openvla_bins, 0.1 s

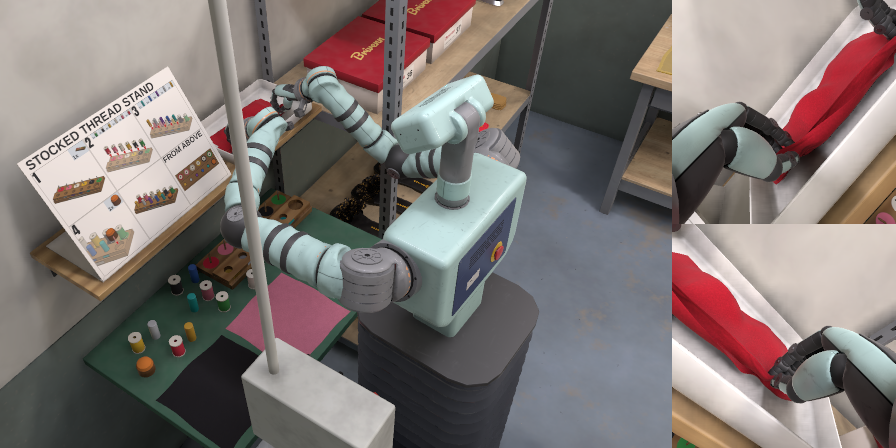R -153 -307 1866, -23 53 81, -75 -63 20, 0, tips 13 40 102, 19 45 105, 6 47 105. L -251 -206 1770, -20 52 83, 69 68 -26, 0, tips 14 -38 102, 18 -50 105, 3 -51 104. Base. Camera 1544, -2 -71 -71

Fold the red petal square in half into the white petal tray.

129 128 127 127 129 127 0 128 128 128 128 128 128 128 128 128 129 129 127 128 129 127 0 128 128 128 128 128 128 128 128 128 128 128 128
